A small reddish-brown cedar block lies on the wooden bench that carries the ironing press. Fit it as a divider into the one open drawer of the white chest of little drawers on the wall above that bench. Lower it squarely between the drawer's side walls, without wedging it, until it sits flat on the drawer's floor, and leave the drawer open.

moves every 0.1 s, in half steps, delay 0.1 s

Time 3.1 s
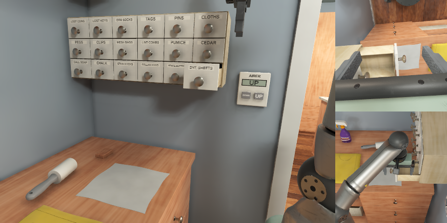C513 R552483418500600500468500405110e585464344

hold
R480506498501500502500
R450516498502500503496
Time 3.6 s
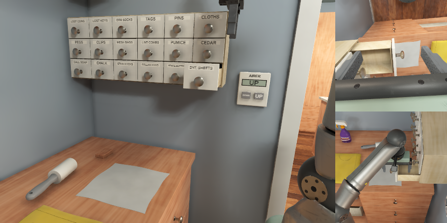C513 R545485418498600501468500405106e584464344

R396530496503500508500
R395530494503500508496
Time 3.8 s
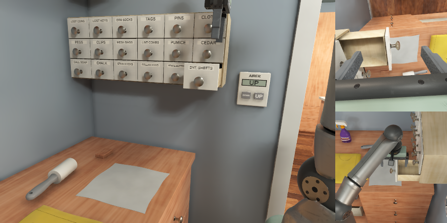C513 R534488418496600502468500405106e583464347

R396532496503500508500
R396530496503500508500
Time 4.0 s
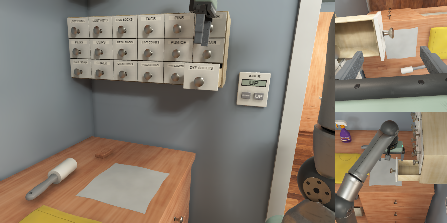C513 R522492417494600502468500405102e581464350

R396530496503500508500
R395532497503500508495
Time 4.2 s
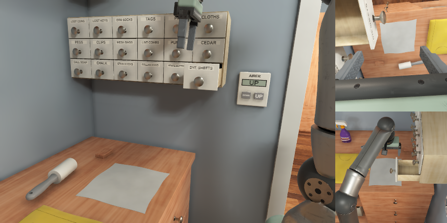C513 R511495417491600503468500405102e578465353

R395530497503500508500
R396530496503502508500
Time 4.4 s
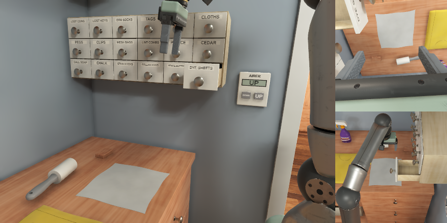C513 R499498416488599504468500405097e574465357

R409526498503500508500
R428522498501500506500
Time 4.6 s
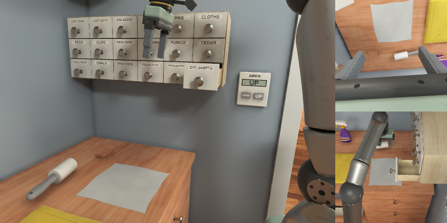C513 R488502416486599505468500405097e569467362

R457514499
R483504499
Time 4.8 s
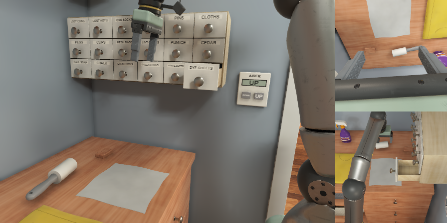C513 R481504416484599505468500405097e564468365

R498500501501500502500
hold
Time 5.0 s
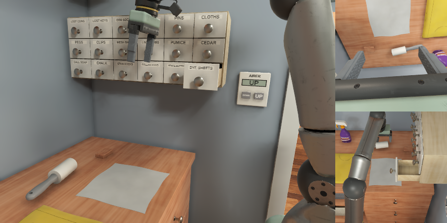C513 R479504416484599506468500405097e563469366

hold
R498502501
R493510504498500501500
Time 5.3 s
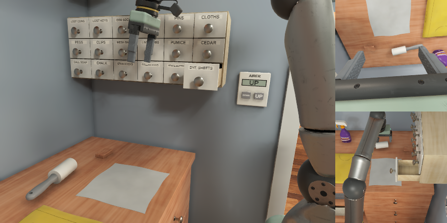C513 R480504416484598506468500405097e563468366

R485524509494498501500
R474542519490496504500
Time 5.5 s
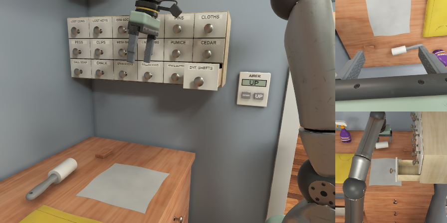C513 R479505416483598505468500405097e563469366

R464558525487496506500e467514523
R456572527485498507500e455518523
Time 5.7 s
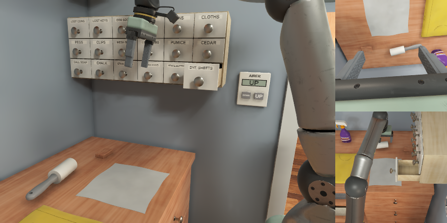C513 R476509418482598502469496405097e561470369

R447584528485498507500e449524524
R445596532488500507500e442530524
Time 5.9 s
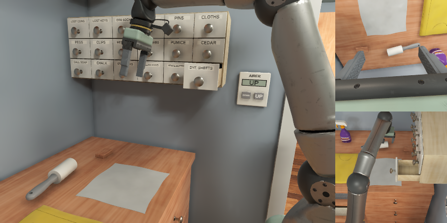C513 R471517421480598496470490405097e556472371

R441606534491500508500e436534518
R444610535494502509500e430536513
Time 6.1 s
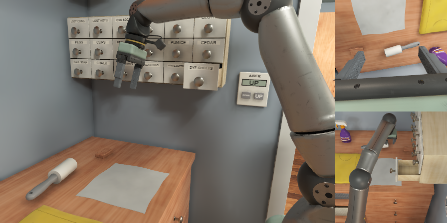C513 R465528425477597491471484406097e549475374

R448610537499504506500e428540505
R452606539503504505500e425544497
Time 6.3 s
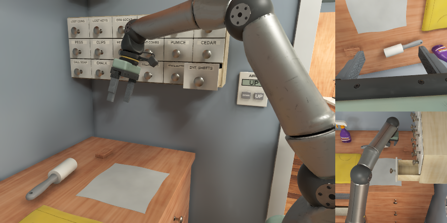C513 R459540429474596488471480406097e542479376

R456598539509504506500e429544488
R462586538515506505500e435542479
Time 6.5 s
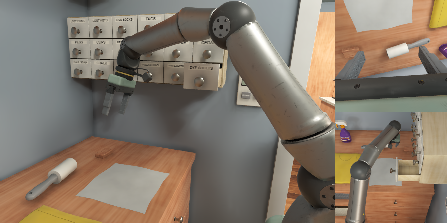C513 R453552433473596489470481407097e533485376

R468572536517504504500e440542476
R473558533518502503500e448538473
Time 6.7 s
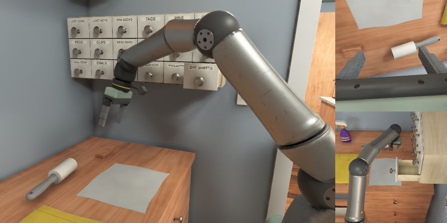C513 R449562437471596494468485406097e526489374

R478542530518502503500e457532473
R483528522517502504500e465526474
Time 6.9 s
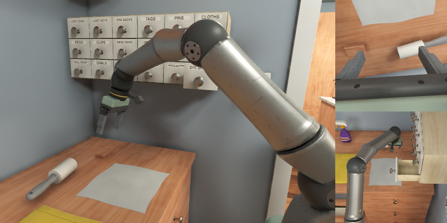C513 R446569441470595501468491406097e519494372

R487520517513500502500e476520480
R493512511510500501500e484514486
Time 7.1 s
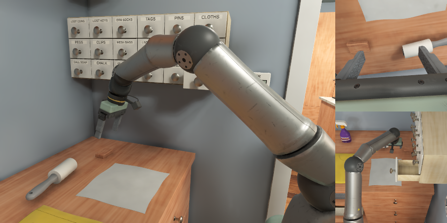C513 R444572444469595507467496406097e515497369

R497504507
hold
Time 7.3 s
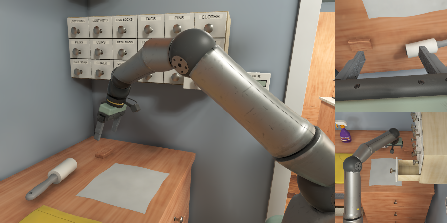C513 R443573445469594510467499405097e514499368

hold
hold
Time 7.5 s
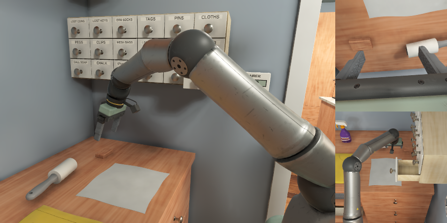C513 R443573445469594511467500406097e513499367

R492524521501500502500
R485546544502500503500
